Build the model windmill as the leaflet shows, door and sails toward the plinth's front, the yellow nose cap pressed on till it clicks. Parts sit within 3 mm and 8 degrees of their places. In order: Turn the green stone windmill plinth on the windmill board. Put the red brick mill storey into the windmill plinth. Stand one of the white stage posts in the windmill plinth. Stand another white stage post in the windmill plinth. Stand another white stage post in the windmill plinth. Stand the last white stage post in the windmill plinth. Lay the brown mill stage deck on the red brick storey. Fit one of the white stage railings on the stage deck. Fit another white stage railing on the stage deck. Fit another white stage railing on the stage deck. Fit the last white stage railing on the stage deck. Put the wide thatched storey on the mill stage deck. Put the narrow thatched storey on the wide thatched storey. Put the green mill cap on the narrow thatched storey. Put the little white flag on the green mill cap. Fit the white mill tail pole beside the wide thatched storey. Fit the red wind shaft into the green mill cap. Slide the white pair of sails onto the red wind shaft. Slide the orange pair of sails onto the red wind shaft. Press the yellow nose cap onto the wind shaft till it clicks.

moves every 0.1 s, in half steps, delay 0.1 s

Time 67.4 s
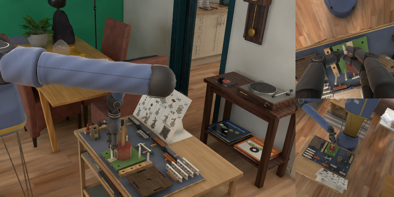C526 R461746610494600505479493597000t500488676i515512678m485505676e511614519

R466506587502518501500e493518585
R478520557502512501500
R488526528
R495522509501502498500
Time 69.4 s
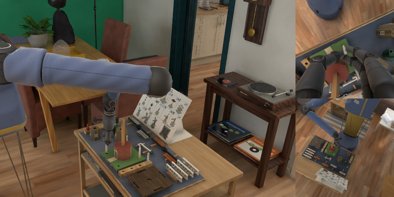C526 R453754629491599511493489599000t500488676i515511678m485505676e509623536

R498498499
hold
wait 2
R497498501498500499500
R497502501
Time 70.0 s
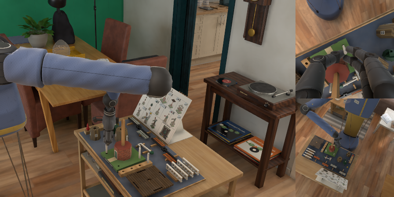C526 R453754629491599511493489599000t500488676i515511678m485505676e509623535

R497506501498500499500
R496510500
R496512500
R496514500
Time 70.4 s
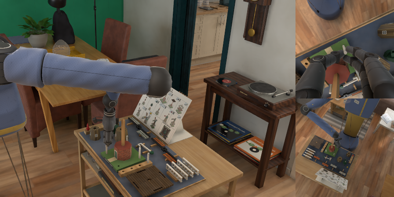C526 R453755629492599509493490599000t500488676i515511678m485505676e509624537

R496512500
R497508501
hold
hold
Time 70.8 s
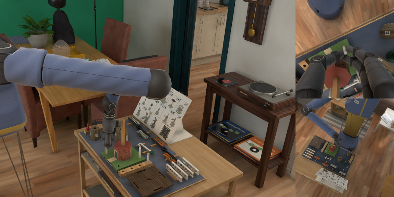C526 R453758629492599509493490599000t500488676i515511678m485505676e509626537

hold
Rt500502499i500495498
Rt500499500i500499500
Rt500498500i500501500m500502500
Rt500497500i500503500m500503500
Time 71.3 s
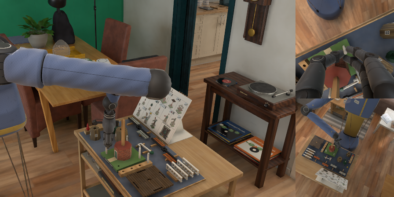C526 R453758629492599509493490599000t500487676i515512678m485505676e509626537

Rt500497500i500504500m500505500
Rt500492500i500508500m500511501
Rt500490500i500511500m500515501
Rm500514502
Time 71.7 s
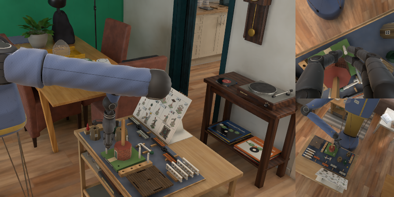C526 R453758629492599509493490599011t500481676i515517678m485512676e509626537

Rt500495500
Ri500502500
R497492501
R498482499m500501500
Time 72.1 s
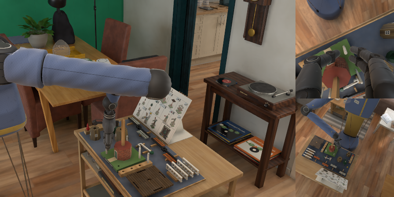C526 R453758629492599509493490599027t500475676i515524678m485524678e509626537

R498468496e504478489
R500452493e506464487
R507444476500496500500
R518444450498492499500
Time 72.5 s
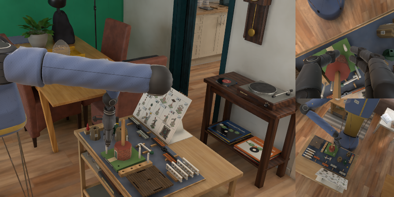C526 R454751628492599510493490599027t500475676i515524678m485524678e510621536

R527452420498488499500
R536456402498484499500e502462384
R538458394498484499500e495458380
R540458395498484499500
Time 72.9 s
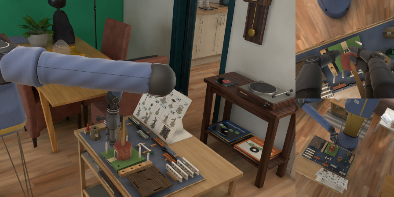C526 R461741610492599509483490598027t500475676i515524678m485524678e511613517

R543464409497482498500
R551472428497482498500
R560484459496482500500e488484439
R569498490497484501500e495484478
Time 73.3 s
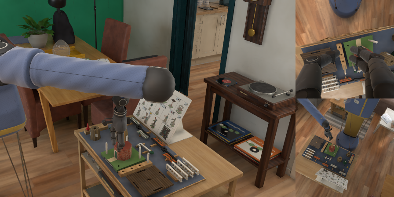C526 R472734592492599507470491595027t500475676i515524678m485524678e508606493

R581510521497484498500
R589520546498482496500
R591526562498482499500
R594528568499484497500e513506571
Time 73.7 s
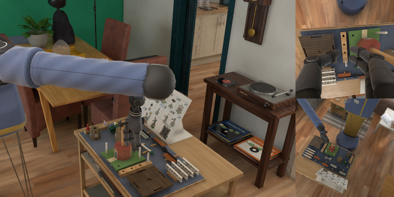C526 R490738597492600505458492590027t500475676i515524678m485524678e508605495

R590530564499486497500
R578534556499486497500
R555538540500490496500
R523538521
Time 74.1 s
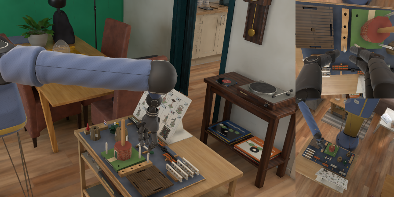C526 R509745610491600503448493585027t500475676i515524678m485524678e510607510

R503528507
R496512500501500498500
R497500498
hold
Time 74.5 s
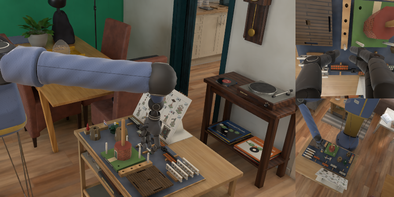C526 R511751611492600503447493585027t500475676i515524678m485524678e510611514

hold
R496510502e500506507
R495522504e501512514
R496530502
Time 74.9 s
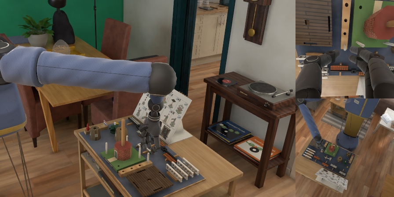C526 R510753612493600504447493585027t500475676i515524678m485524678e510611515

R497532501
R497526501
R496516502
R496504502
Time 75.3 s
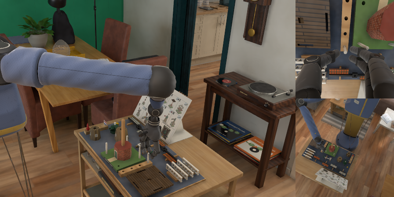C526 R510759612492600503447493585027t500475676i515524678m485524678e510615517

hold
hold
Rt500503500i500496500m500496500
Rt500504500i500495500m500495500
Ri500495500m500495500
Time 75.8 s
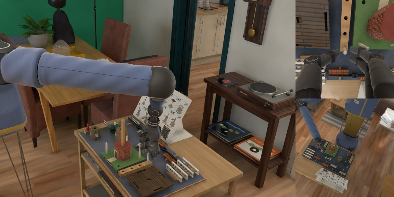C526 R510760612493600504447493585026t500475676i515524678m485524678e510616517

Rt500504500i500495500m500495500
Rt500504500i500495500m500495500
Rt500504500i500495500m500495500
Rt500504501i500495500m500495500
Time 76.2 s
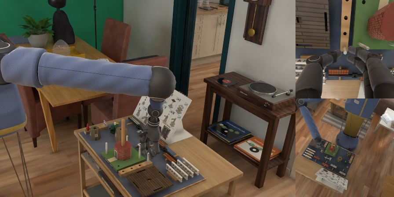C526 R510760612493600504447493585015t500480676i515518678m485518678e510616517

Rt500504501i500495500m500495500
Rt500504500i500495500m500495500
Rt500506500i500495500m500495500
Rt500506500i500494500m500495500
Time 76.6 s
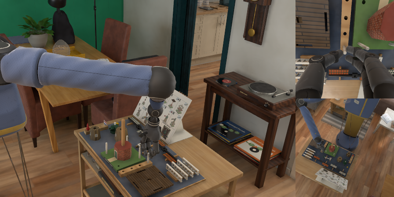C526 R510760612493600504447493585005t500485677i515512678m485512678e510616517

Rt500502499i500498499m500499499
Rt500504497i500495497m500498498
Rt500506496i500493496m500497498
hold
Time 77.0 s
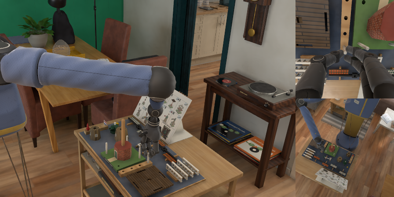C526 R510760612493600504447493585001t500487677i515511679m485508677e510616517

R498488499t500506497i500493497m500497499
R498478499t500506498
R497462501
R493450500500498500500
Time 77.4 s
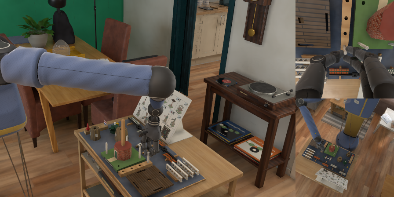C526 R511758612493600504447493585000t500488676i515511678m485505676e510615516

R481444496500488500500e501466491
R465448493498476499500
R435466489498454499500
R405490483498436499500
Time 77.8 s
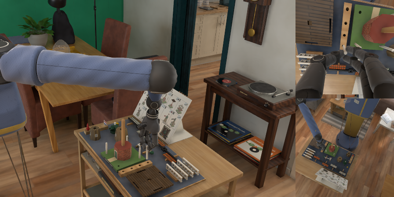C526 R507747611493600503440493580000t500488676i515511678m485505676e510607514

R395498481500426500500e503488511
R395500481500426500500e501490517
R397500480499428502500e501494522
R404504482499432502500e500498531
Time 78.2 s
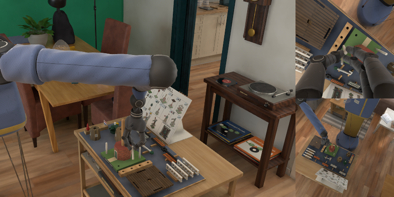C526 R486746607493600500408494540000t500488676i515512678m485505676e511605516

R428516487499452502500
R457526493499472502500
R480526498499488502500
R493518500
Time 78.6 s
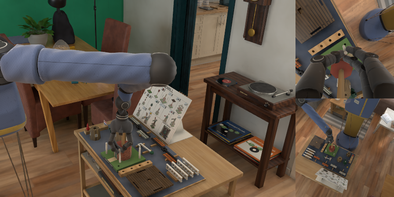C526 R471750604493600498400494503000t500488676i515512678m485505676e511606522

R496510500t500505498i500491497
hold
R497496501500500500500
hold
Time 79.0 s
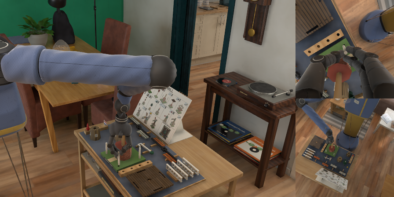C526 R470753604493600497400493502000t500488676i515511678m485505676e511608523

hold
R497502501499500502500
R497504501498500503500
R499508502497500505500
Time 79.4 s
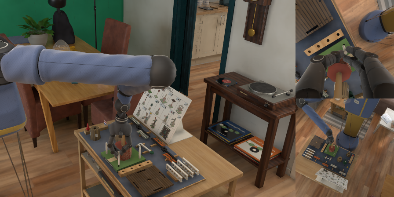C526 R470753604492600497400492502000t500488676i515511678m485505676e511608523

R501510503497500505500
R499514502
R497516501
R496514500
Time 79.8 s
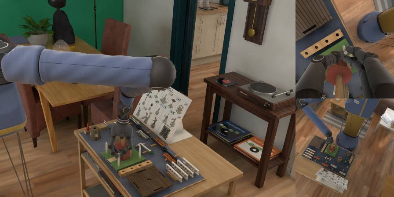C526 R471756604489599495401489502000t500488676i515511678m485505676e511610524

R497510501
R497504501
hold
hold
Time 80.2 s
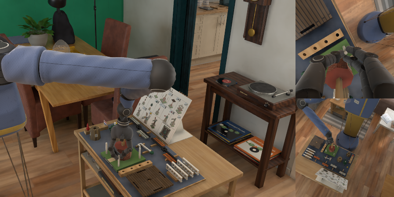C526 R471758604489599495401489502000t500488676i515511678m485505676e511612525

Rt500503499i500493497
Rt500501500i500498499
Rt500499500i500501500m500501500
Rt500498500i500502500m500503500
Rt500497500i500503500m500504500
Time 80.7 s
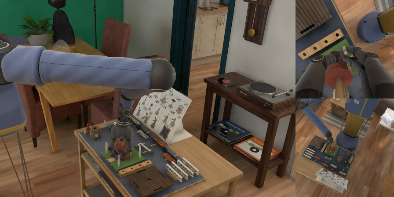C526 R471758604489599495401489502000t500488676i515512679m485505676e511612525

Rt500496500i500504500m500505501
Rt500491500i500508500m500511502
Rt500493500i500506500m500511502
Rm500509501
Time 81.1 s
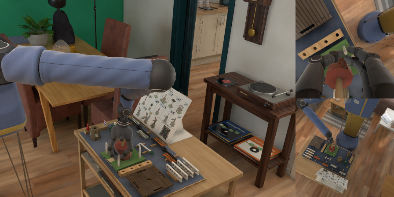C526 R471758604489599495401489502006t500484676i515515679m485509676e511612525

hold
R497496501m500503500
R497488501
R498476499
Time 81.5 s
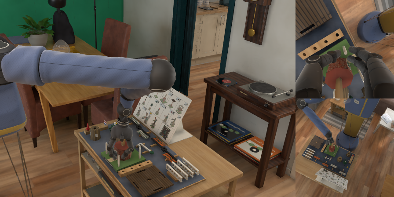C526 R471758604489599495401489502019t500478676i515520679m485519678e511612525

R498460499e501474491
R497452501e501468491
R497458501
R496472500
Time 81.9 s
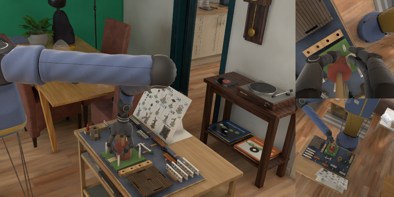C526 R471751604489599495401489502020t500478676i515521679m485521678e511607523

R499484502
hold
hold
hold
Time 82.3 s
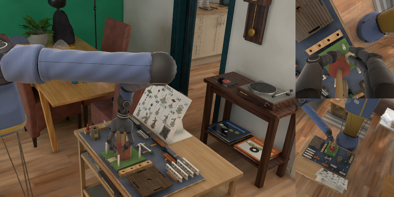C526 R471748604489599495401489502020t500478676i515521679m485521678e511604522

R504494489499508497500t500496500i500504499m500504500
R514490473500518496500t500487500i500513499m500513500
R531486449501534494500t500479500i500521499m500521500
R546484427501548491500t500475500i500526500m500526500e491494394
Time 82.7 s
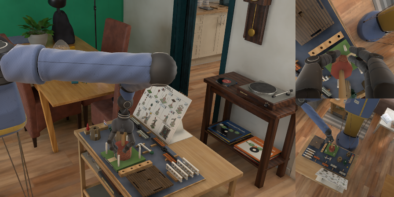C526 R473747602490599496401491508028t500474676i515524678m485524678e511604518

R557488413503558488500t500473500i500528500m500528500e484496379
R563496407506566487500t500473500i500528500m500528500e478504370
R564512405506568487500t500472500i500528500m500528500e472514371
R563530407506568490500t500472500i500523500m500526500e466524379
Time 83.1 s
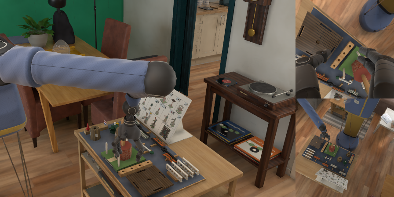C526 R483745587496600500409496542082t500447677i515552678m485552678e507603493

R557542417508562491500t500475500i500525500m500526500e465530392
R547546430508550491500t500486500
R528546461504530493500e480540448
R509540489t500495499i500503500e491544480
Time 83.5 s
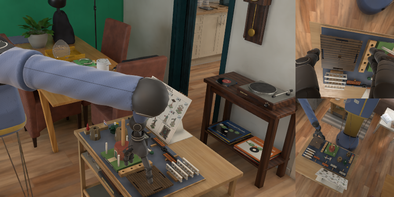C526 R497752568504600504439499580150t500413677i515584679m485586679e501609471

R498522503t500497500e496532495
R498504503i500501500e497512493
R497496501501500498500t500501500e497500493
hold
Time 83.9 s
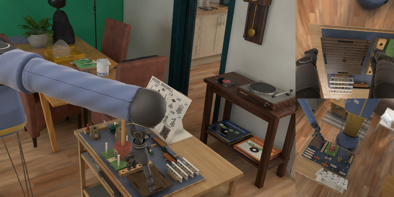C526 R500760564506600505447499585152t500407677i515590678m485591678e499615469

hold
hold
hold
R498496503
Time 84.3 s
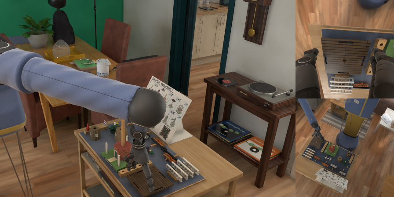C526 R500760564506600505447499585152t500408677i515591678m485591678e499615469

R497496505
hold
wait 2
Rt500498499i500501499m500502499
Rt500491495i500509495m500509495
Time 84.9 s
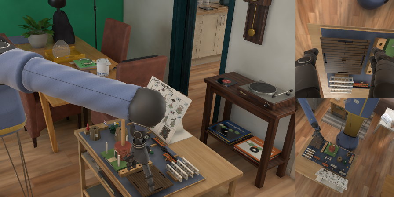C526 R500759565506600505447499585152t500408677i515591678m485591678e500615469

Rt500482488i500519489m500519489
Rt500476483i500524484m500524484
Rt500479484i500520486m500520486
Rt500488490
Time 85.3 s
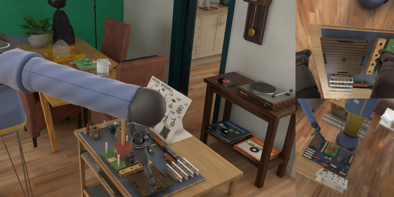C526 R500760565506600505447499585152t500392667i515606669m485606669e500615469

Rt500496495
Rm500502498
Ri500501499
R497502501t500510509i500491506m500491505
R499510502t500502502i500498501m500498501
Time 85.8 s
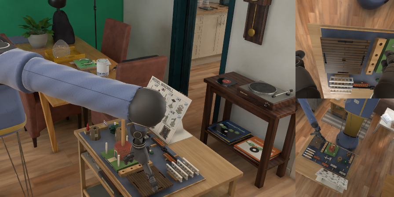C526 R500759565506600505447499585152t500381656i515618661m485618660e500615469

R499520502t500509506i500492505m500493505
R499530502t500503503i500497501m500496502
R499532502t500502503i500496502m500496502
R499530502500500500500t500500501i500496503m500498501
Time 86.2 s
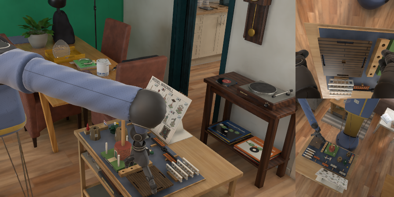C526 R500763565506600505447499585152t500388662i515612664m485613664e500617471

R499522502t500501501i500497502m500497502
R499514502500500500500t500512506i500490505m500489506
R497508501t500503502i500499501m500497502
Rt500505503i500496502m500497502
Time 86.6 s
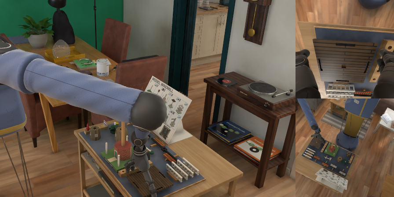C526 R501770565506600505447499585152t500391665i515606667m485607667e501620473

Rt500509505i500492504m500494503
Rt500498499i500502499m500502499
Rt500500501i500500501m500499501
Rt500492496i500507497m500506497
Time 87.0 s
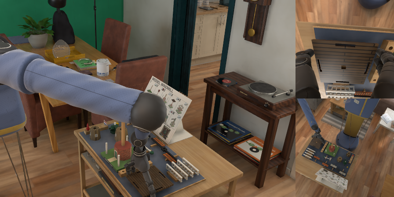C526 R501771565506600505447499585152t500400670i515600671m485601670e501620473

Rt500496498
R498496499
Ri500501499
hold
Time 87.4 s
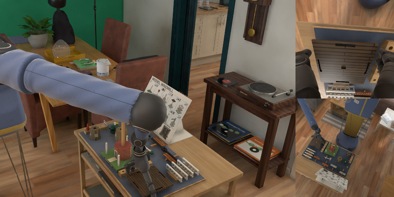C526 R501771565506600505447499585152t500393667i515606668m485606668e500620473

hold
Rt500505504i500495504m500496504
Ri500496503m500496503
Rt500506504i500496503m500495504
Rt500507504i500495503m500493504
